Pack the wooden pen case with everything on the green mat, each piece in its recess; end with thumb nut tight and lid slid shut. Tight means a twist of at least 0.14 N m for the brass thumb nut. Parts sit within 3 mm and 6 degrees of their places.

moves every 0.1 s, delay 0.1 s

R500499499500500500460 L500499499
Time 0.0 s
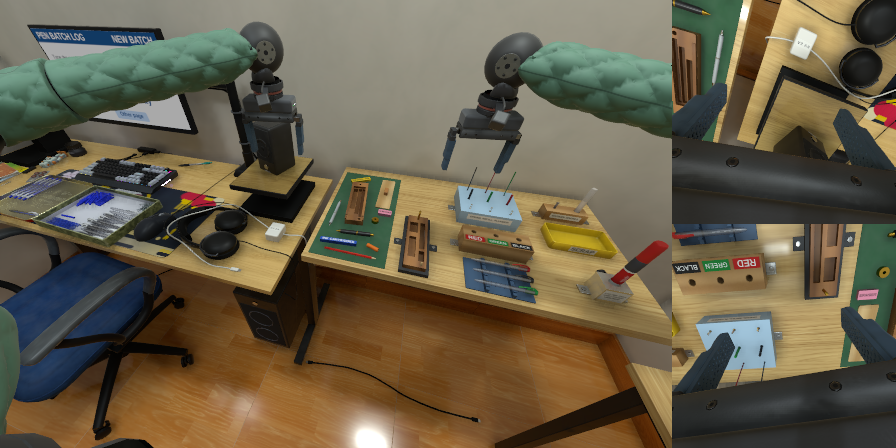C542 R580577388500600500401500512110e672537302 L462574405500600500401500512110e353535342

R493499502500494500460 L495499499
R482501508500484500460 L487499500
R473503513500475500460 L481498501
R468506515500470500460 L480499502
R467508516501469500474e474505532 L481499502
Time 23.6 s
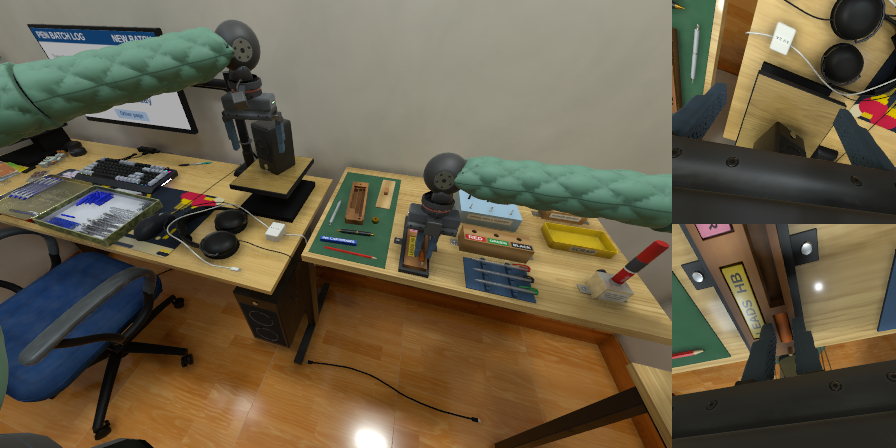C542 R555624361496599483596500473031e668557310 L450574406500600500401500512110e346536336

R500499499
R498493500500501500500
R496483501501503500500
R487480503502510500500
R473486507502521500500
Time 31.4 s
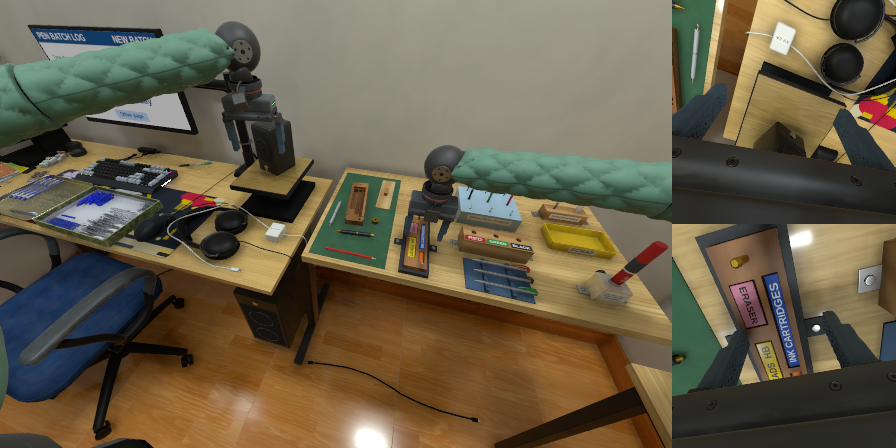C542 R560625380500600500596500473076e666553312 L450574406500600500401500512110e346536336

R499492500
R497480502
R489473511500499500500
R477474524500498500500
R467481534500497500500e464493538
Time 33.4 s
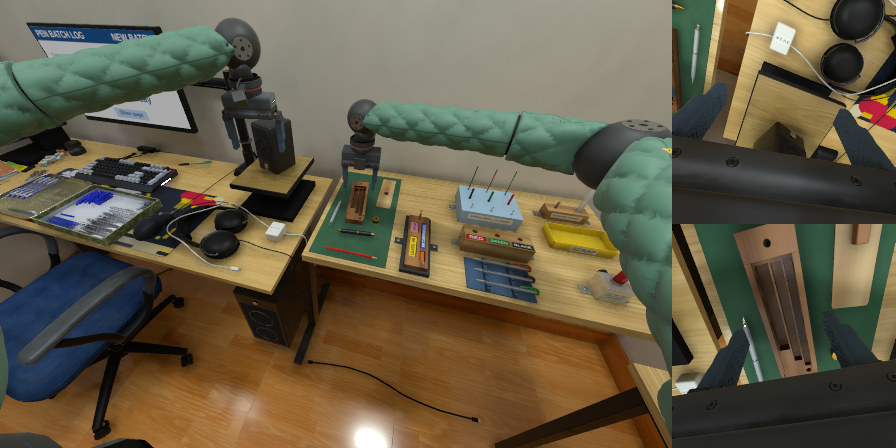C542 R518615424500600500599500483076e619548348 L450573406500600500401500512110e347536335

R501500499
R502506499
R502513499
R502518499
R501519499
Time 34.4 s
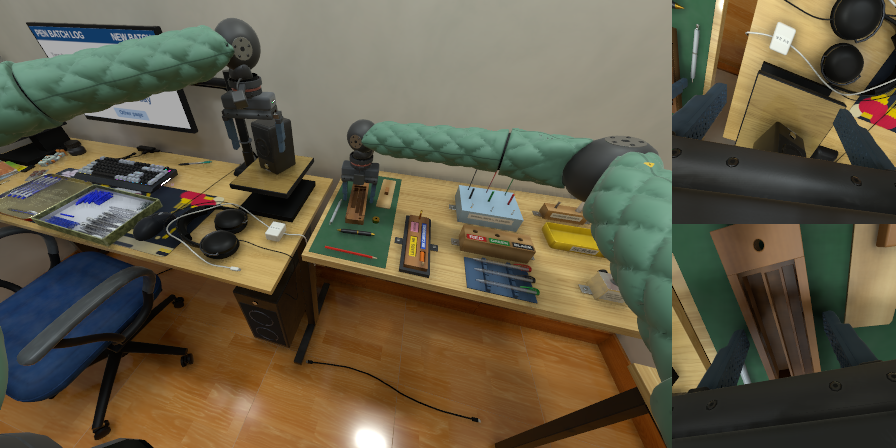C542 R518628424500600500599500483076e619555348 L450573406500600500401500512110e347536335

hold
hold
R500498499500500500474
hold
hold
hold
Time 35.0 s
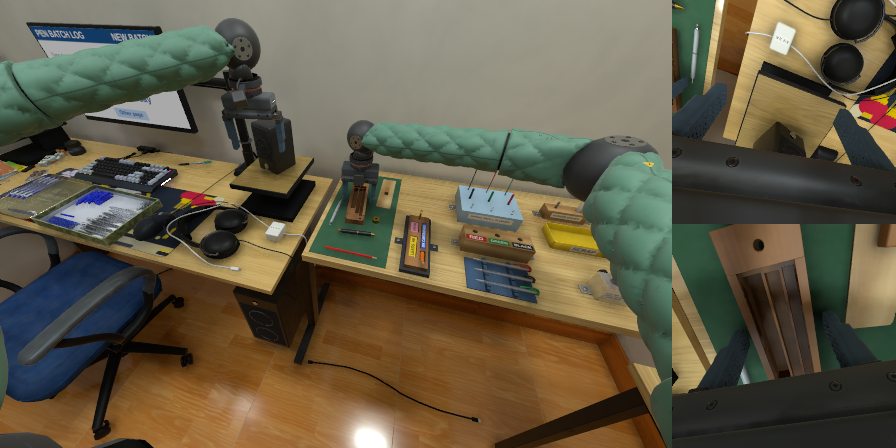C542 R518628424500600500599500483056e619555348 L450573406500600500401500512110e347536335

hold
hold
R501492499
R501481499
R504469495
R510461487500501500500e508485496
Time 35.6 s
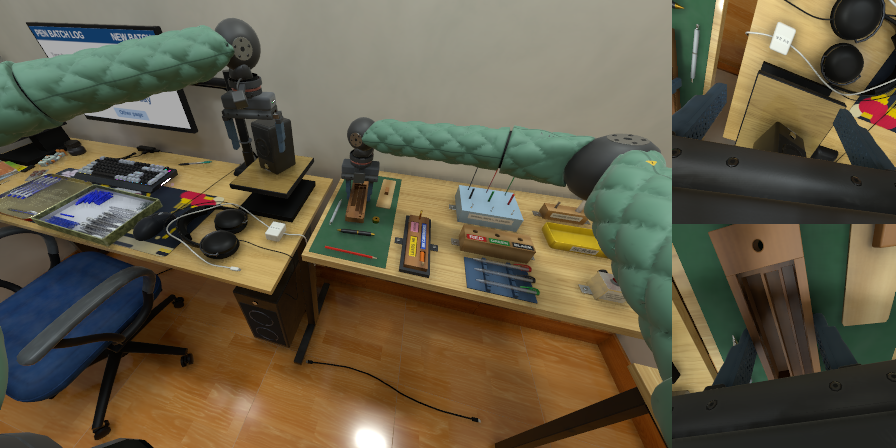C542 R518623424500600500599500483055e620552348 L450573406500600500401500512110e347536335

R519464477500502500500e519483490
R527473469500503500500
R532484463500503500500
R533493461499502500500
R533497460499502500500
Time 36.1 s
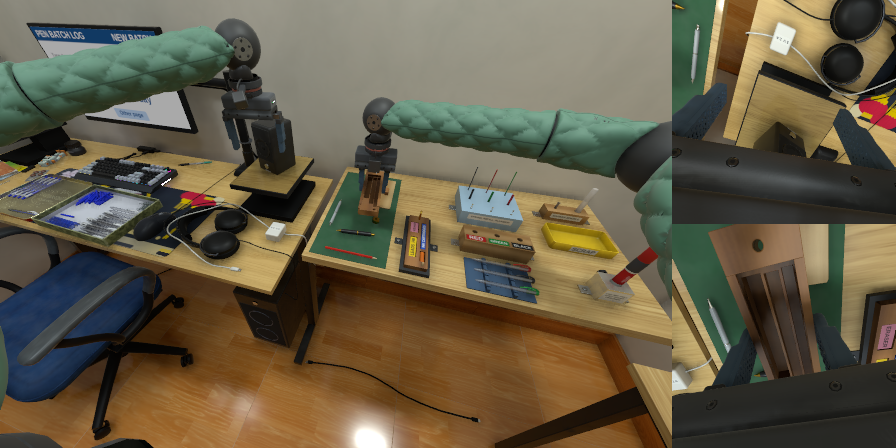C542 R530610410500600501598500479056e638546338 L450574406500600500401500512110e347536336

R533499459499502500500e535501474
R533499460500503500500
R534500459
R532501461499502500500
R530502465499502500500
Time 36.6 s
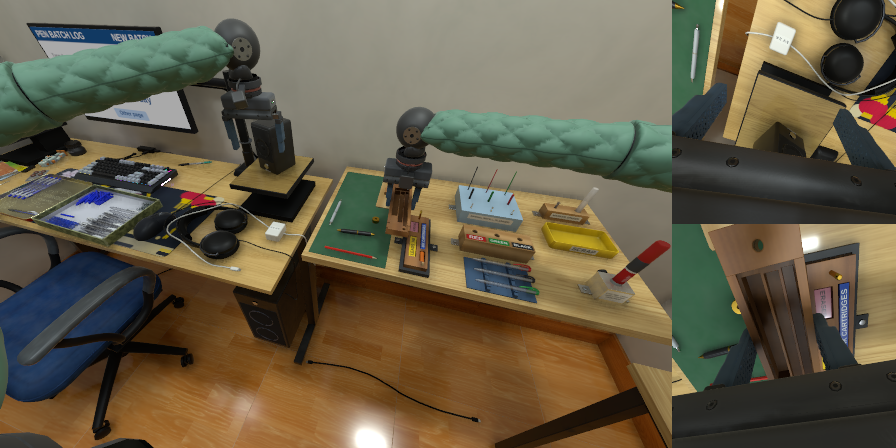C542 R548610389500600501597500475056e657546321 L450573406500600500401500512110e347536336

R523503474499502500500e519503480
R515506482
R507506490
R503503496500500500500
hold
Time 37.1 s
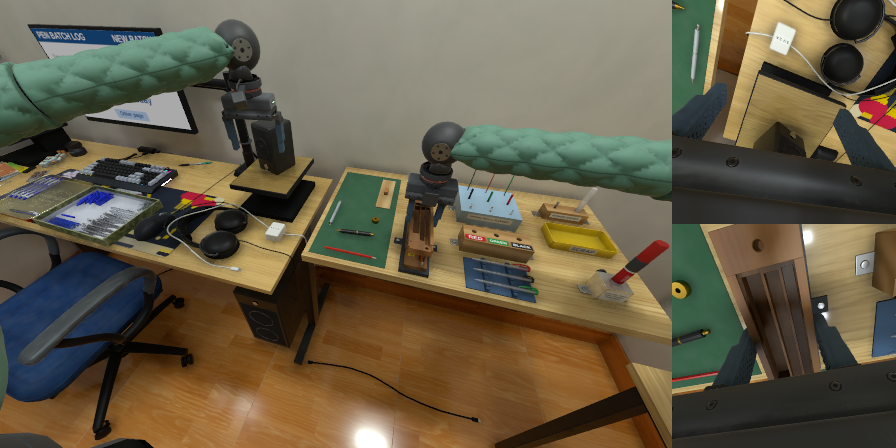C542 R556613379500600500596500473056e664547314 L450574406500600500401500512110e346536336

hold
hold
R500500499
R500502499
R500503499
R500503499
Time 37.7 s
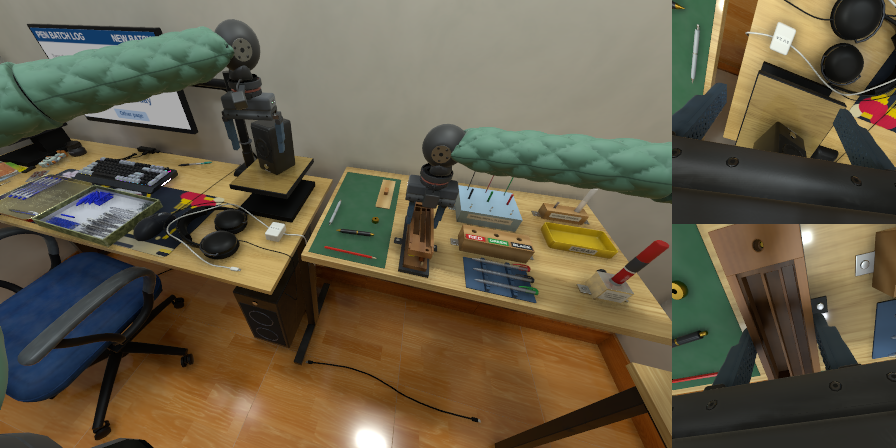C542 R556614379500600500596500473056e664548314 L450574406500600500401500512110e346536336

R500503499
R501503499
R501501499
hold
hold
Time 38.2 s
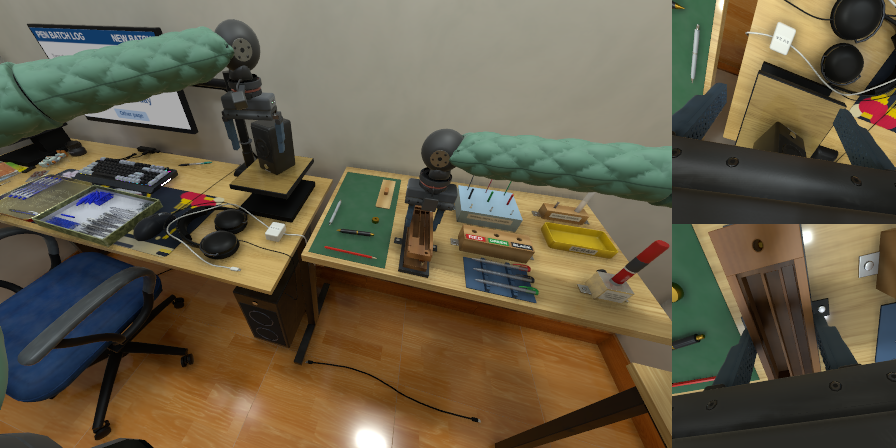C542 R557616379500600500596500473056e664549314 L450574406500600500401500512110e346536336

R500504499
R500509499
R500510499
R501508499
R501507499
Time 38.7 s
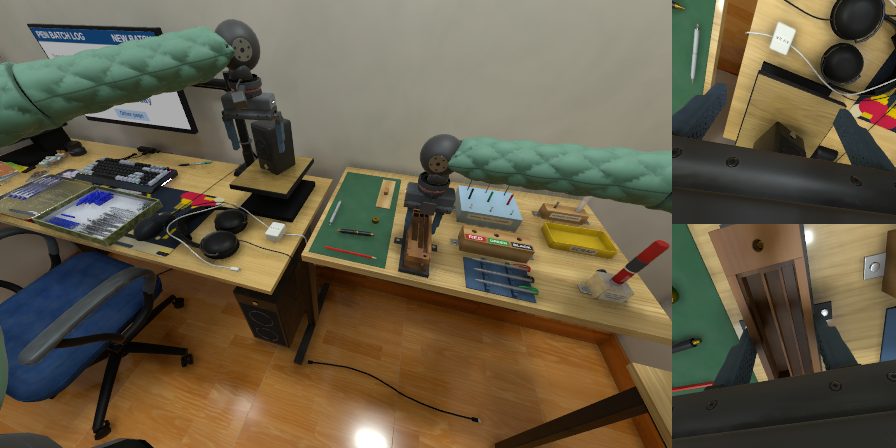C542 R556620379500600500596500473056e664551314 L450574406500600500401500512110e346536336

R501506499
R500504499
R500503499
hold
hold
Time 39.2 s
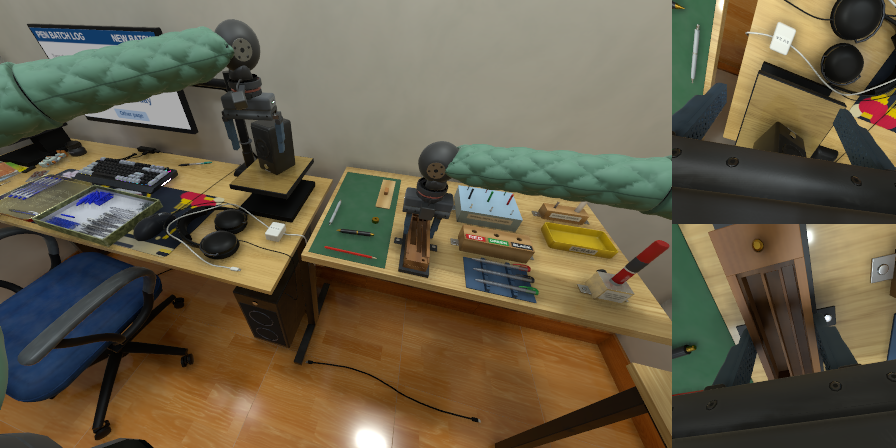C542 R556623379500600500596500473056e664552315 L450574406500600500401500512110e346536336

R501500499500501500510
R501500499500501500508
hold
hold
R500496499
R500485499e497494503
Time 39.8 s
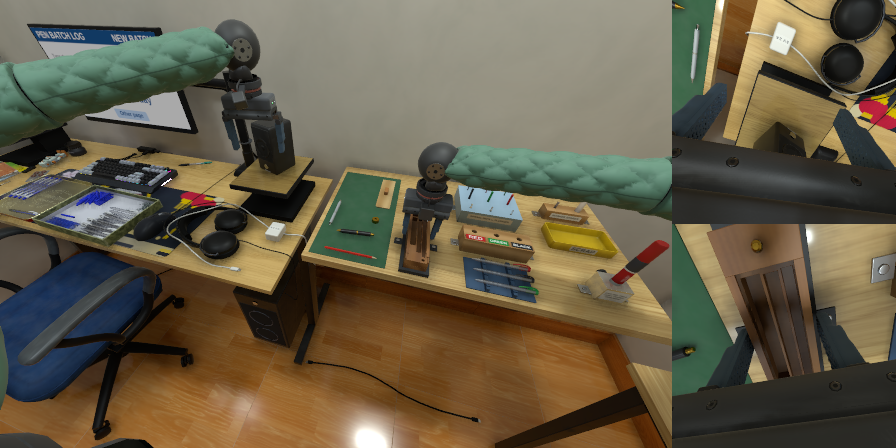C542 R556623379500600500596500472064e664552315 L450574406500600500401500512110e346536336

R498475500e498489503
R484473504e488491514
R468478511e474491528
R457489516
R452494518
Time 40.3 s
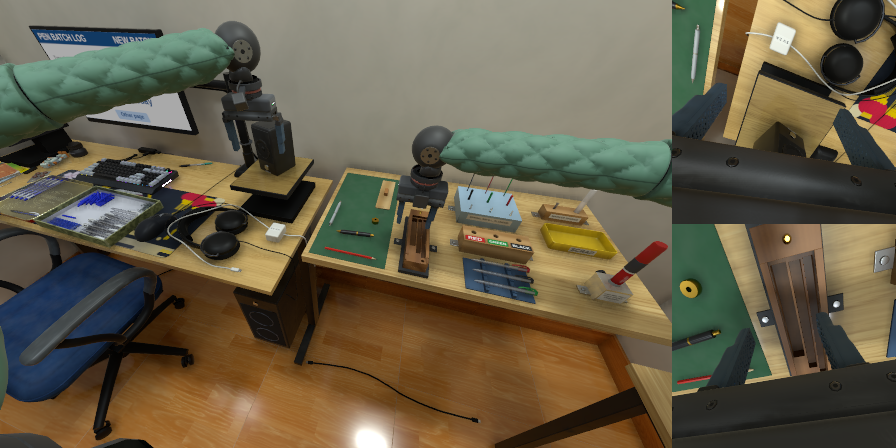C542 R547612383500600500596500472064e655546324 L450573406500600500401500512110e346536336

R449497518
R451498517e457502535
R451498517501499501500e455501533
R451498517e454504531
R452502517e453506529
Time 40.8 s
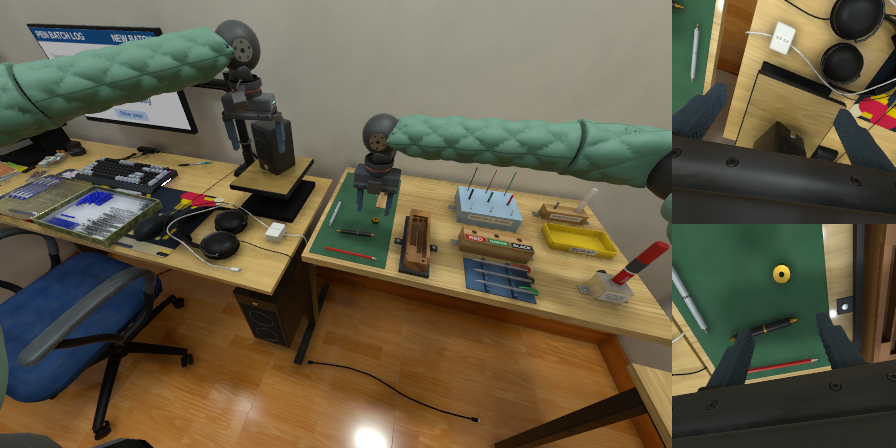C542 R520612393500600500596500473064e632547341 L450574406500600500401500512110e347536336

R452504518e452508527
R457512515e455513523
R465517512e462515518
R479519507e473516512
R492515502e486513506
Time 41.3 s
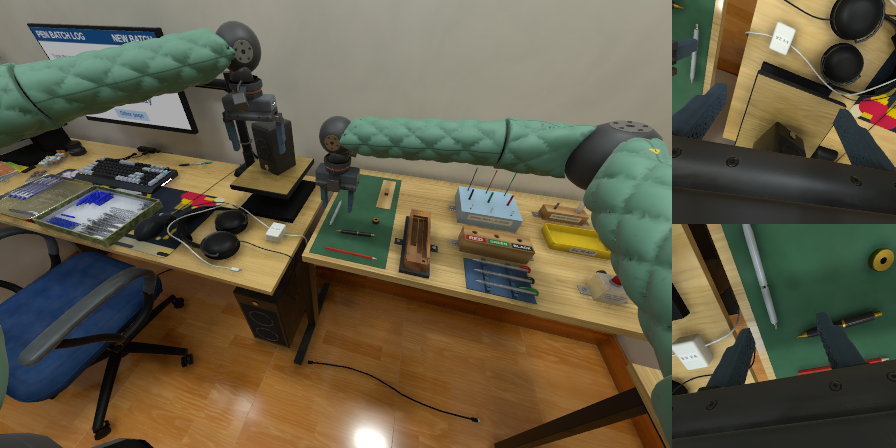C542 R498619401500600500596500473064e613551351 L450575406500600500401500512110e347536335

R499509500
hold
R501499499
hold
hold
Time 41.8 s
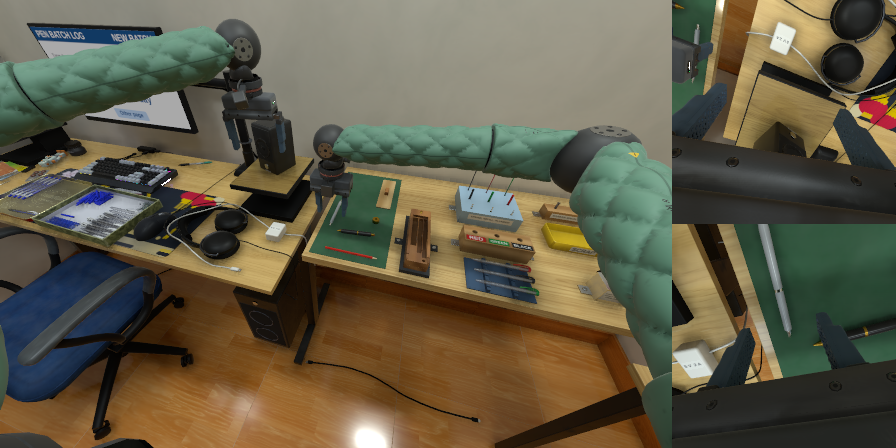C542 R497622401500600500596500473064e612552351 L450574406500600500401500512110e347536336

hold
R502504500500500500460
R502510500500501500460
R502514500500501500464
R501513499
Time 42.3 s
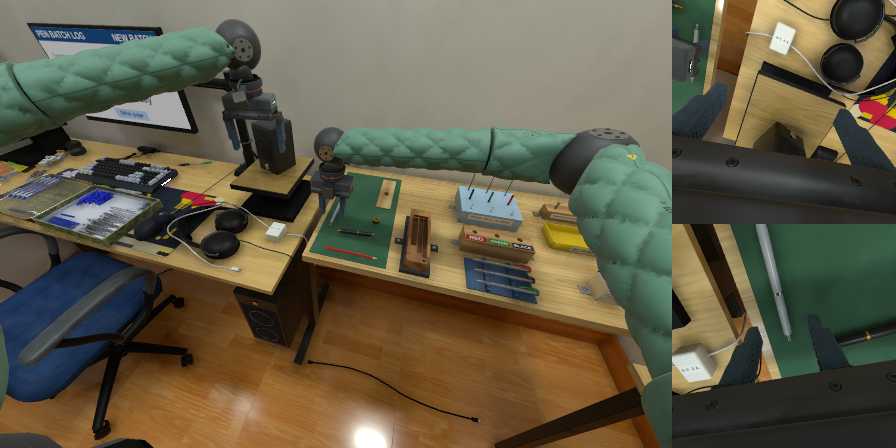C542 R497625402500600500596500472026e612554351 L450574406500600500401500512110e347536336

R500509499
R500504499
hold
hold
hold
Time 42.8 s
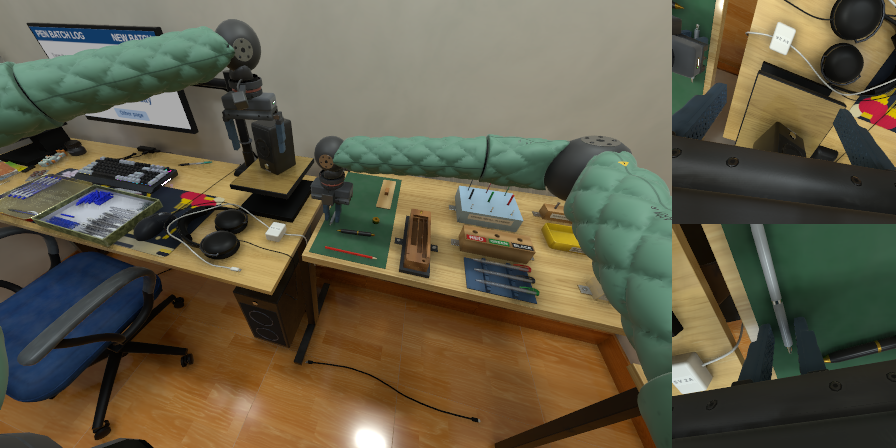C542 R497629402500600500596500472022e612556351 L450574406500600500401500512110e347536336

hold
hold
R501499499500500500485
hold
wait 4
R501491498
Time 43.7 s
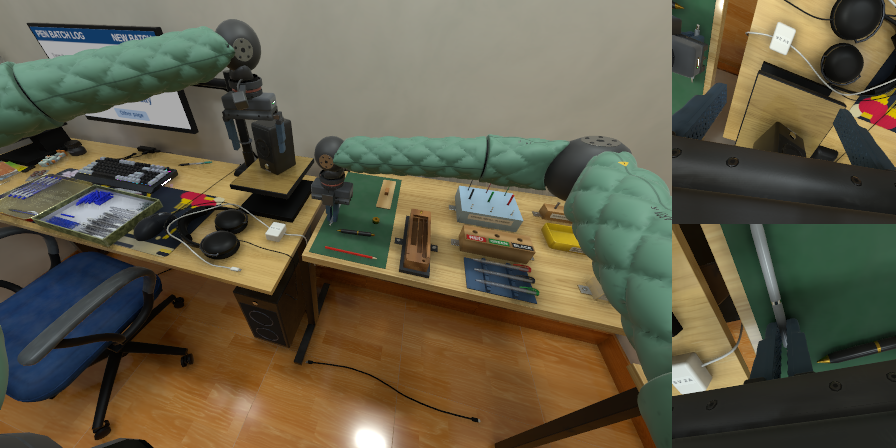C542 R497629402500600500596500472008e612556351 L450574406500600500401500512110e347536336

R502478498e498492501
R507465495499499501500e504486499
R515457489497499501500e513483494 Le504501504
R527461482497500501500e524487489
R537471476497500501500e532492484
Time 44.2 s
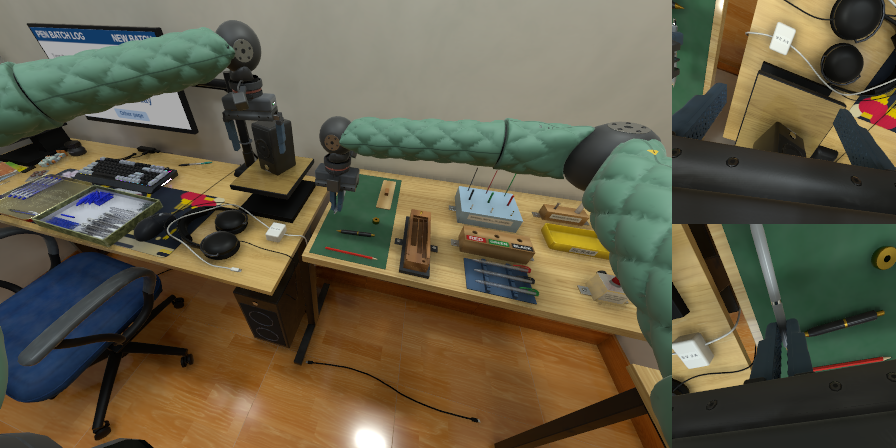C542 R504613397499600497596500473008e620548348 L451574406500600500401500512110e347535335

R545481472496500501500e539496479
R548491470496500501500e541502476
R549496470496500501500e541505474
R549500468496500501500e543507470
R549500468497500501500e541505468
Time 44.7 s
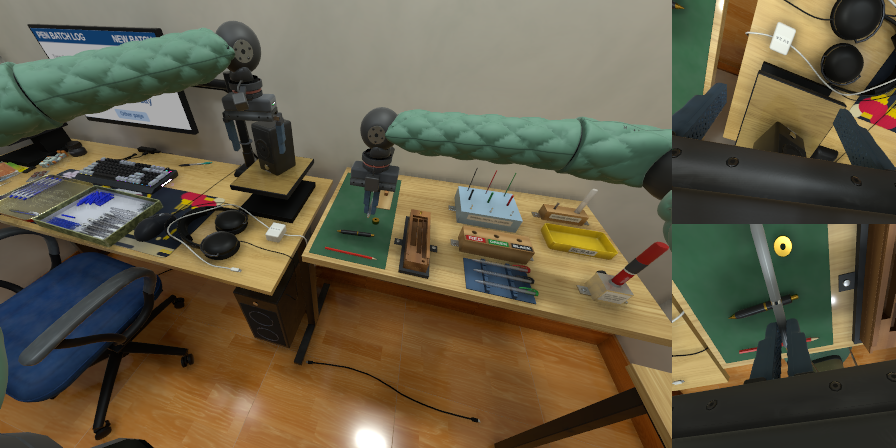C542 R528609382497600491596501473008e644547333 L450574406500600500401500512110e347536335

R547500470497500500500
R546499471496500500500
R545502472496500501500
R536504478497500501500e527506472
R523506485
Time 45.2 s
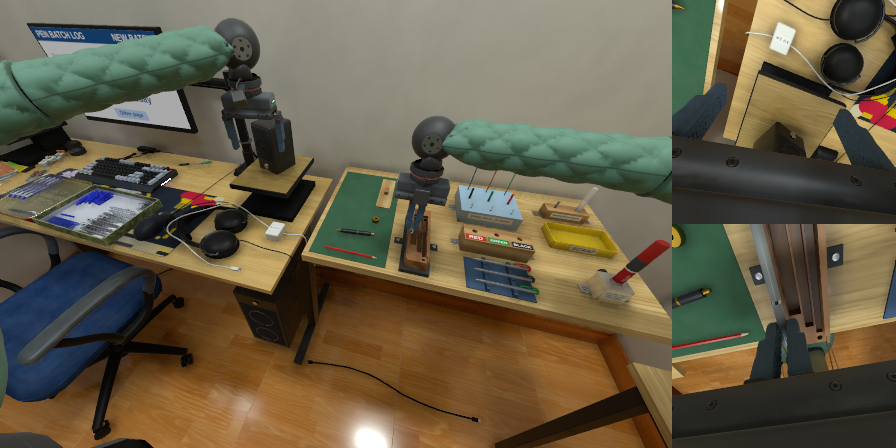C542 R551610369495599486596501473008e663549315 L450574406500600500401500512110e346536336

R511506492499499500500
R504504496
hold
hold
hold
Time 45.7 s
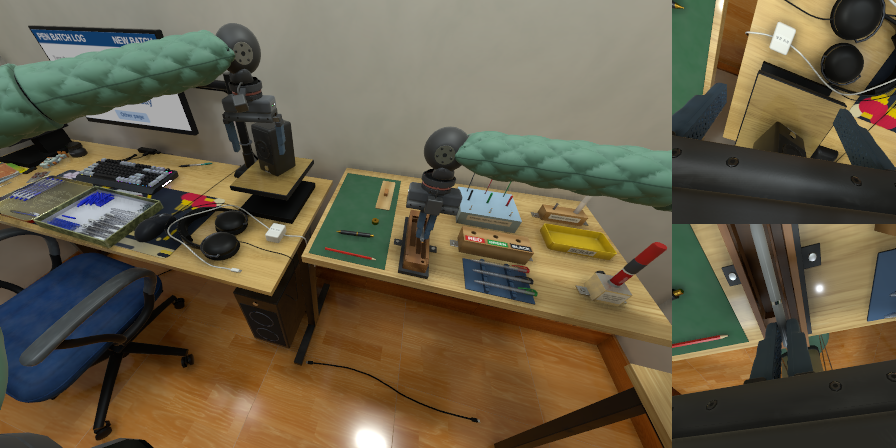C542 R554612367496599485596500474008e666551312 L450575406500600500401500512110e346536336

R500508499500501500500
R500516500
R500514500
R500507499
R501502500
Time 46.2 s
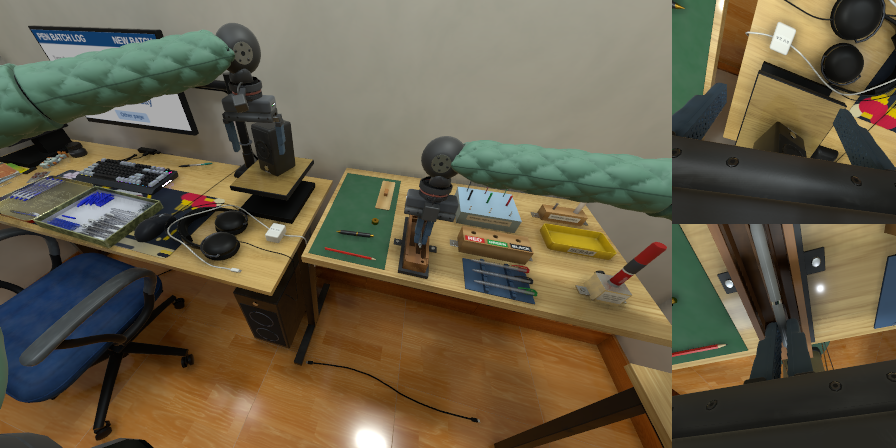C542 R554618367495599484596500473008e665554313 L450575406500600500401500512110e346536336

R501500501
R501499501
hold
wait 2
R501499499500500500524
hold
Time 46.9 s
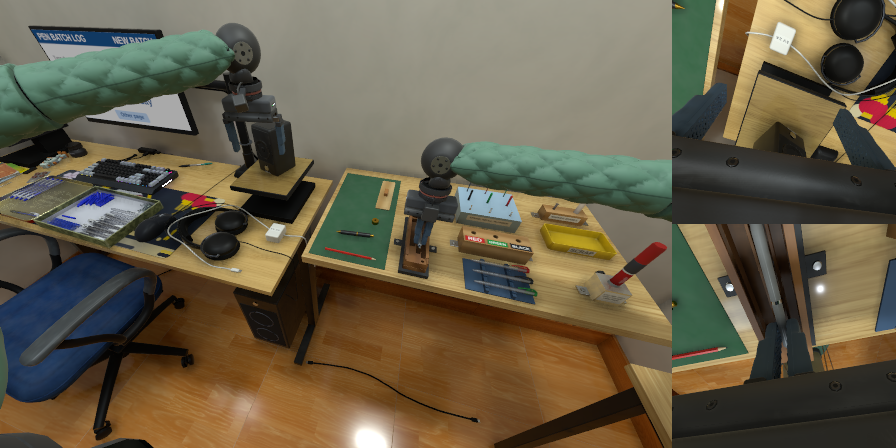C542 R554618368495599485596500473008e665554313 L450575406500600500401500512110e346536336

hold
hold
R499493500500501500500
R496483501500503500500
R487480504501510500500e490491512 Le504502504
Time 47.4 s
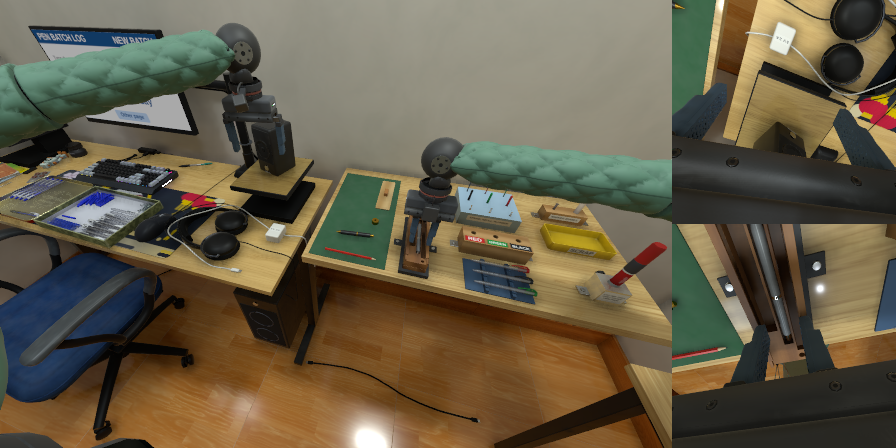C542 R554617368495599484596500472032e665553313 L450575406500600500401500512110e346536336

R474485510502521499500e481492521
R465491515503528498500e477495526
R462496516503530498500e472498529
R463497515503531498500e473498527
R463498515503531498500e470499528
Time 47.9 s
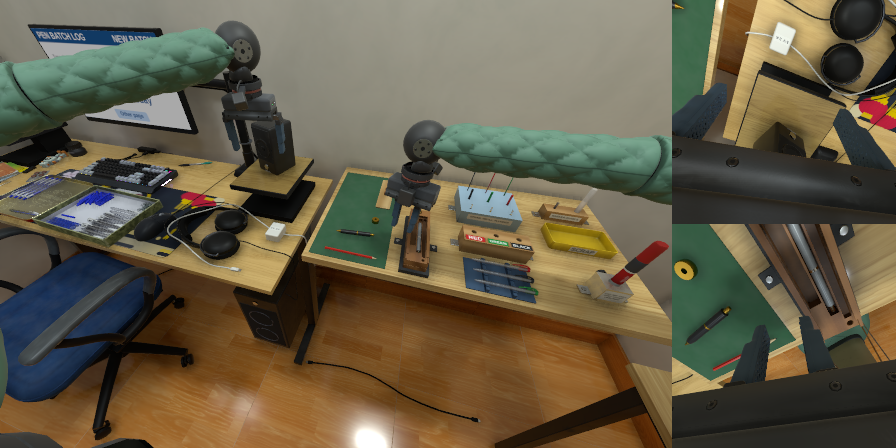C542 R538611374493599491575499434032e654547325 L450574406500600500401500512110e347535336

R464499515503531498500e467497528
R465500515502531498500
R464501515502531497500
R465503515502530497500
R468510513501530497500
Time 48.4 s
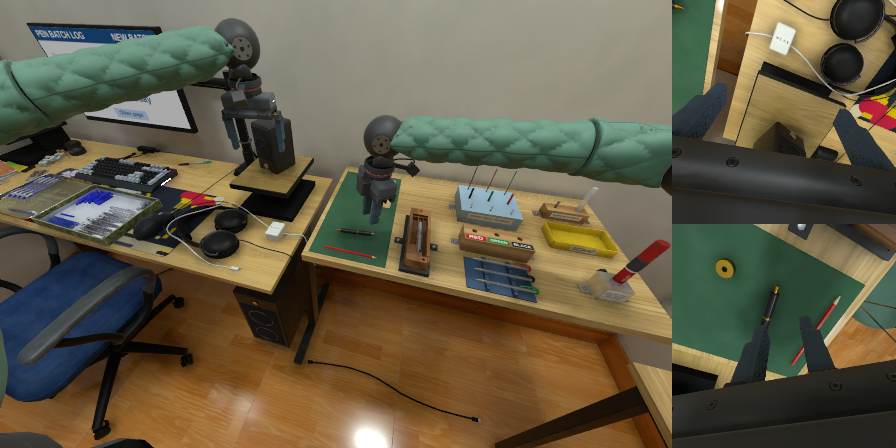C542 R518611383496600499528500404032e636545339 L450573406500600500401500512110e347535335

R472517511501530497500e465506522
R480520508500525498500
R489518503500518499500
R497513500500511499500
R500504499
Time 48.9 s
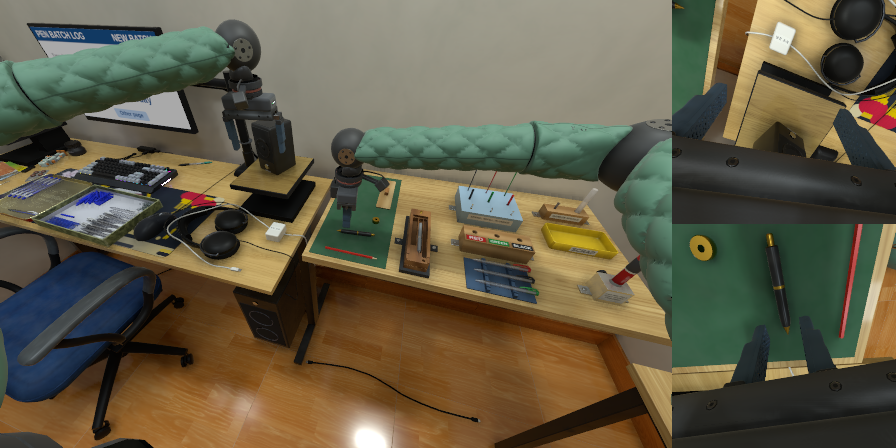C542 R507621387500600500484500401032e625548345 L450574406500600500401500512110e347535335

hold
hold
R501505500
R501512500
R501515499
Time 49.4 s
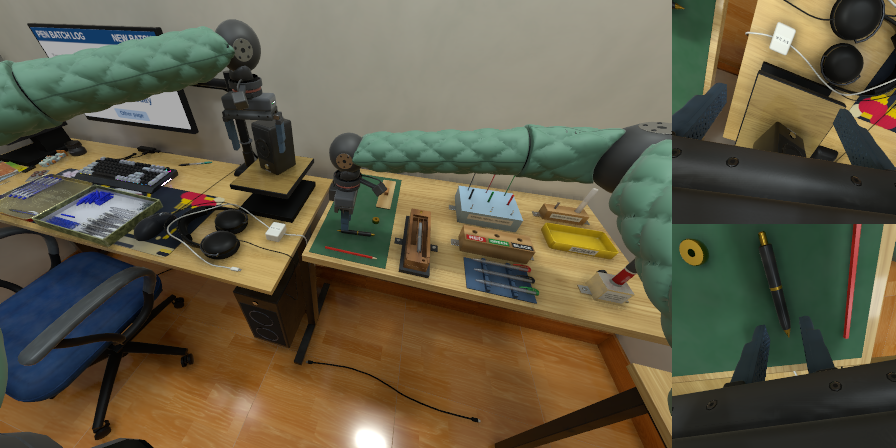C542 R507623388500600500482500402032e625550346 L450574406500600500401500512110e347535336

R501513499
R501509499
R500505499
hold
hold
